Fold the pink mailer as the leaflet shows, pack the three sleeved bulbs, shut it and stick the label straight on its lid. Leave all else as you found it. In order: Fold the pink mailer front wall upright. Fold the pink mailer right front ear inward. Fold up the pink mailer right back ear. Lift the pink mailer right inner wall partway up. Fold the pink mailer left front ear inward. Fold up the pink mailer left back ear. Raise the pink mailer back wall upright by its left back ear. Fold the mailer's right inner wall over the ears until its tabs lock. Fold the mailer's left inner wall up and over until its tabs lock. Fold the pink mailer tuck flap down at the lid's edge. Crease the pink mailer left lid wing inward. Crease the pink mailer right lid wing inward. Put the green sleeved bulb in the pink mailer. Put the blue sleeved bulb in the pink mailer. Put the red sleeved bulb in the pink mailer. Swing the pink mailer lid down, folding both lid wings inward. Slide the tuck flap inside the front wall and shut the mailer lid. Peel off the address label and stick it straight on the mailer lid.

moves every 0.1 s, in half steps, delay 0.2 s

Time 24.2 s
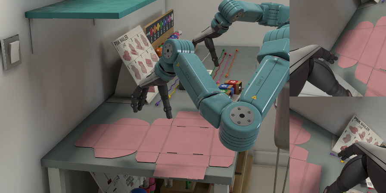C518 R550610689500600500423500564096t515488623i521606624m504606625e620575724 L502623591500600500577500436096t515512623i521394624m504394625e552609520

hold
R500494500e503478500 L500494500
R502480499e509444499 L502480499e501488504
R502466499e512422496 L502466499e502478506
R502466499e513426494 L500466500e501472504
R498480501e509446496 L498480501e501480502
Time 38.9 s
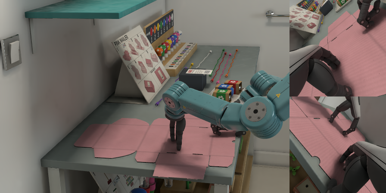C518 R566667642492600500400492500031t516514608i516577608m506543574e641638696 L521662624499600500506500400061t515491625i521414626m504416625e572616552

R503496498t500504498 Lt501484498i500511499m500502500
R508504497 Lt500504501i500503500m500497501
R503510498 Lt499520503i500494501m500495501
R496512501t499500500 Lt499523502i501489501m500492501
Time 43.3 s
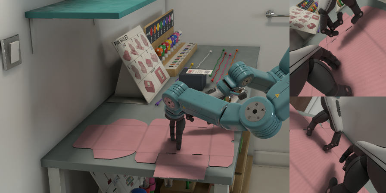C518 R546657646482598500402482498029t516517607i516577608m506543574e629635697 L521662625499600501505501400058t515490624i521416626m504417625e572616552

R568522486502500489500e532508504
R558524488501500492500 Lt501501500m500502499
R541526493
R524528495 Lt501502500m500500499
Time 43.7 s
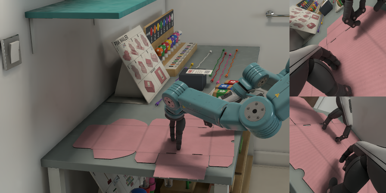C518 R562661643490600501401490498029t516517607i516577608m506543574e636637698 L521662625499600500506500400057t515489625i521416626m504418625e571616552

R508528497 Lm500497501
R500526500 Lt501503500m500496501
R497518500
hold
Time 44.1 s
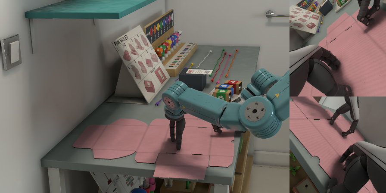C518 R566667643492600501400492498029t516517607i516577608m506543574e640637698 L521662624499600500506500400057t515489624i521415625m504418625e571616552

Lt501504500m500497500
hold
R497506502
R492506503 Lt501505501
R488506504t501499501 Li500501500m500499501
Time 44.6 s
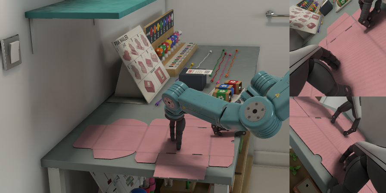C518 R567667642492600501400492498029t515517606i516577608m506543574e640637698 L521662625499600500506500400058t515489624i521415625m504416625e571616552

R487506502
R487508502 Lt501506500
Li501501500m500500501
R490508503 Lm500500501
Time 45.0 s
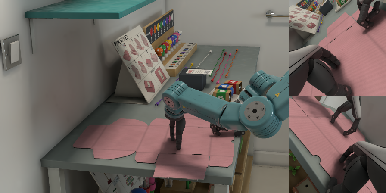C518 R565667643492600500400492498030t516516607i516577608m506543574e639637698 L521662625499600500506500400058t515489625i521416625m504415625e571616552

R490506503499500506500 Lt501507500m501500500
R491502501500500510500t500501500
R494500502499500513500t500502499 Lt502506500
R494498502500500514500 Li499500500
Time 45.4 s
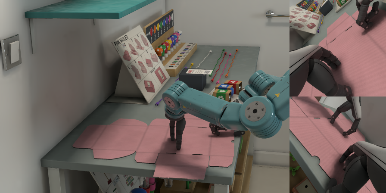C518 R565667643490600500400490498031t516515607i516577608m506543574e640637698 L521662625499600500506500400059t515490625i522416625m504416625e571616552

R494494502500500517500 Lt502506500m500499501
R496492501499500520500t499502499 Li499499500m499499500
R496490501501500522500t499503499
R497490500499500520500
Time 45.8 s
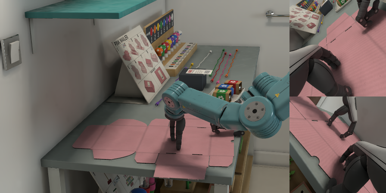C518 R564666643480598500402480498031t517515607i516577608m506543574e644637700 L521662625499600500506500400059t515491624i521417625m504416625e571616552

R496492498499500513500
R494496499 Li501498500
Lm500499501
hold
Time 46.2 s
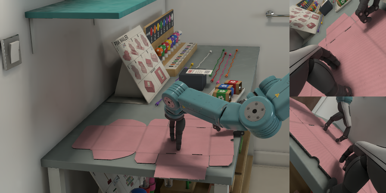C518 R564664643470595500405470497029t516516607i516577608m506543574e647637701 L521662625499600500506500400059t515491624i520417625m504416625e571616552

R494498502500500503500
R494494502499498513500t500502499
R494492502499498523500 Lt503505500
R497490502498498528500e526496513
R498488501498500528500e527496510 Lm501498501
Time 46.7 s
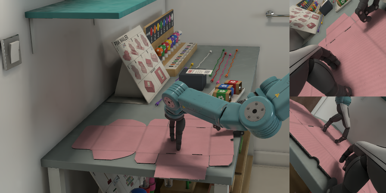C518 R564664643464593500407464497029t516516607i516577608m506543574e650637702 L521662625499600500506500400060t515491624i521415625m504416625e571616552

R497486500500500527500
R497484500499500526500 Li500500501
R493482500498500518500
R488478501 Lt503504500
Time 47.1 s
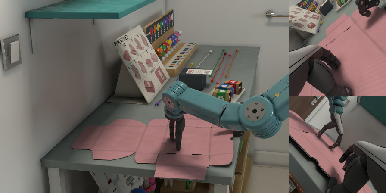C518 R564661643447585499415447497029t516517607i516577608m506543574e656636703 L521662625499600500506500400061t515491624i522415625m504416625e571616552

R481468504500500500500
R472462505499500496500 Lt502503500
R463460504500500493500t500502498 Lt502502500
R458462503502500489500 L505522494498500497500i500501500
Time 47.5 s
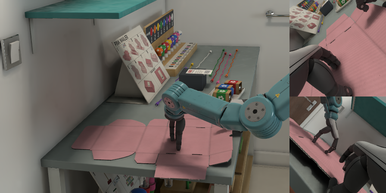C518 R563656644443582498418443497029t516516607i516577608m506543574e654636704 L521662624499600501506501400062t516492624i521415626m504416626e572616552

R447466505501500484500 Lt501500500
R435470509501500480500e418492495 Li501501499
R427482511499500478500t500500499e412488494 Lt501499500
R425492512502500479500e417484490
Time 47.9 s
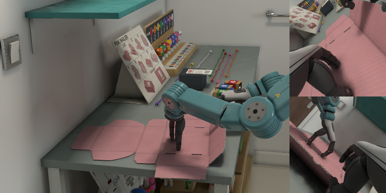C518 R555649645452588499413452496028t516518606i516577608m506543574e641636703 L521662624499600501506501400063t515493624i520415626m504415625e572616552

R427508511502500479500t499499500e426484489
R431520510499500478500 Lt501498500
R441532510499500478500t499498500
R455536510502500482500 Lm501500501
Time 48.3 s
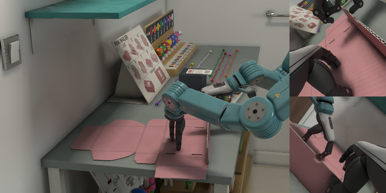C518 R541649647466594499406466496028t516518606i516577608m506543574e626633700 L521662624499600501506501400062t515493624i522416625m504415625e572616552

R475526506t500498500 Lt502497501
R488510504500500497500t500498500 Lm501501501
hold
hold
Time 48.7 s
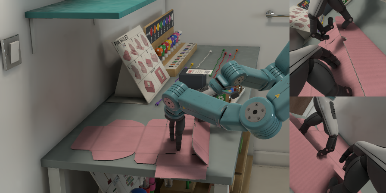C518 R534654648476597500403476496029t516517607i516577608m506543574e621631699 L521662624499600501506501400062t515492624i522416625m504414625e572616552

R511496505500484500500 Lt501497500
R526490513500470500500 Lt501496500
R539488527498462501500 Lm500502500
R544492538498462501500
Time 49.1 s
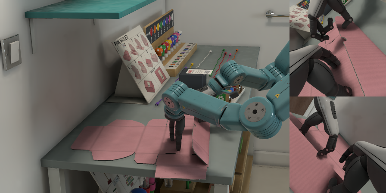C518 R536654648477597498403477489030t516516607i516577608m506543574e622630704 L521662624499600501506501400062t515492624i522416625m504414625e571616552

R550496550500460500500t499500499
R553500561500460500500 Lt501495501
R551504569500460500500 Lt501495500m501503501
R541506569499460498500
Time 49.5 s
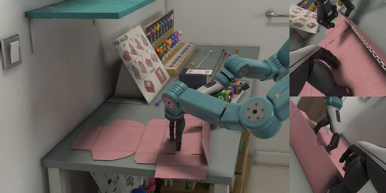C518 R546652657478597492410476463030t516516607i516577608m506543574e632621723 L521662624499600500506500400062t515492624i522416625m504414625e571616552

R508506553497464500500 Lt501494500
R470502534497470502500
R445498509497472502500
R437494488498470501500
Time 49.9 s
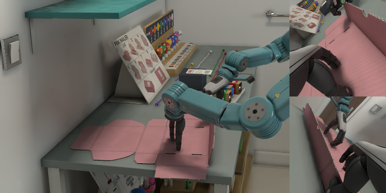C518 R552653669480597486423476440029t516516607i516577608m506543574e634608735 L521662624499600500506501400062t515492624i522416625m504415625e572616552

R443490465500468500500 Lt501493500m501504500
R459490449500468500500e431498465
R480492438500468500500
R500494434500470500500 Lm500504501
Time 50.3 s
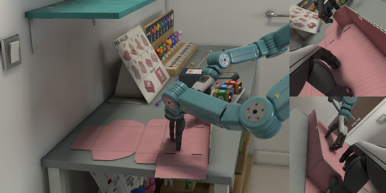C518 R540652665483597481438474425029t516516607i516577608m506543574e620606730 L521662624499600500506501400061t515492624i522416625m504415625e572616552

R519498437500472500500 Lt501492500
R533502442500476500500
R537506452500484500500
R535510463500490500500
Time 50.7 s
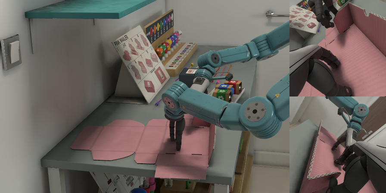C518 R542651651488597478456474414029t515516607i516577608m506543574e614608725 L521662624499600501506501400061t515492624i522416625m504415625e572616552

R522508479t501500500 Lt502491500
hold
R499502498
hold
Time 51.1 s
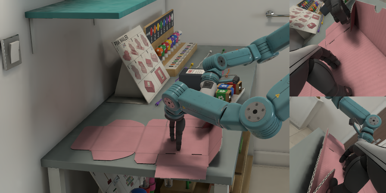C518 R548652645489597477462474411029t515516607i516577608m506543574e614609724 L521662624499600501506501400061t515492624i522416625m504415625e572616552

R497498502 Lt502491500m500504500
R488486514500502500500
R478472528500504500500
R476458539500510500500 Lt501493500
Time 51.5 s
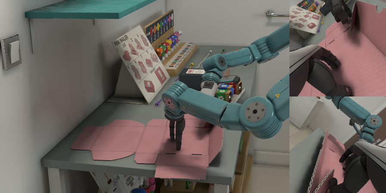C518 R548651645489597477462474411029t516516607i516577608m506543574e614609724 L521662624499600501506501400059t515490624i522416625m504415625e572616552

R478450545499514498500
R474450553500516500500
R465462562502516499500
R449486570502514499500 Lm501505500
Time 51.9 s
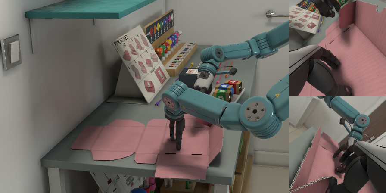C518 R543642654487597478455474415029t516516607i516577608m506543574e615603729 L521662624499600500506500400059t515490624i522416625m504415625e572616552

R437512574502510499500
R430524574502510499500 Lt501494500
R427530574502512499500e470496482 Lm500503501
R426538565505514497500
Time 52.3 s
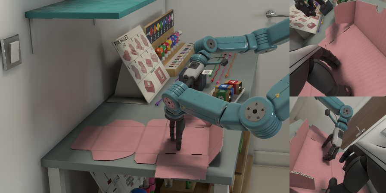C518 R532640668486597480447475419029t516516607i516577608m506543574e613602729 L521662624499600500506500400058t515490624i522416625m504416625e571616552

R426552555508518494500
R427566539511522492500
R429574528515524490500
R437572518515522490500 Lm500502501
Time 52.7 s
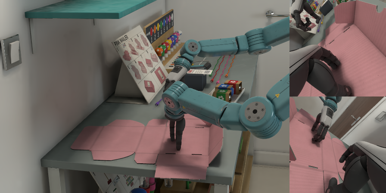C518 R517649682487598484437480425029t516516607i516577608m506543574e604602721 L521662624499600500506501400058t515490624i522416625m504417625e572616552

R448566513511518492500 Lt501495501
R467556506507510495500
R486544498503504498500 Lt501495500
R495526489503502500500 Lm500501501
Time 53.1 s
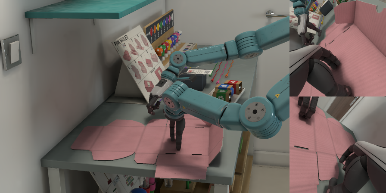C518 R506663686493600493426490433029t516516607i516577608m506543574e593601705 L521662624499600501506501400058t515490625i522416625m504417626e571616552

R494510482 Lm500501500
Lt501496500
Lm500500501
R497494492493500507500 Lm500500501
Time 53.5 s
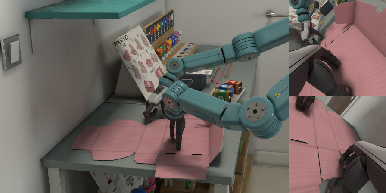C518 R505667685493600495425492434030t515516607i516577608m506543574e592602703 L521662624499600500506501400058t515490625i522416625m504417625e572616552

R499480491486500515500
R499468491483500517500 Lm500499501
R499464488484500516500t503502499
R497462482488500511500
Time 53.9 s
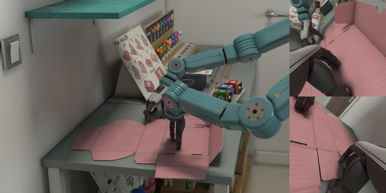C518 R504664684486599490426483435030t514515607i516577608m506543574e596604708 L521662624499600500506500400058t515490625i522416625m504417625e571616552

R495462476493500507500e509496520 Lt501496500m500498501
R494464467495500503500t504502499e502490513
R493468463 Lt501496500m500497501
R494472453
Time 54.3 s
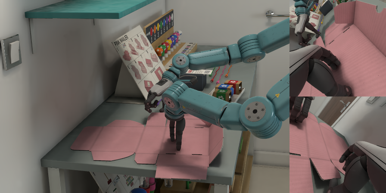C518 R504656681479596483428473436029t515516607i516577608m506543574e599604712 L521662624499600500506500400058t515490625i522416625m504417625e572616552

R492478444 Lm501496501
R491488435 Lt501497500
R490500431t502499500
R490518431t501498501
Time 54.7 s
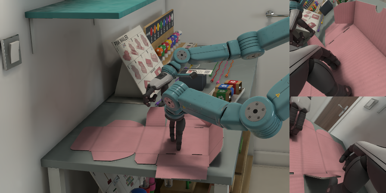C518 R502649673479596483428473436027t517519606i516577608m506543574e597602711 L521662624499600500506500400058t515490624i522416625m504417625e572616552

R491532435t500497501 Lm500496501
R493548446t499496501 Lt501498500
R491544453t499498501
R495548465t499498500 Lt500498500
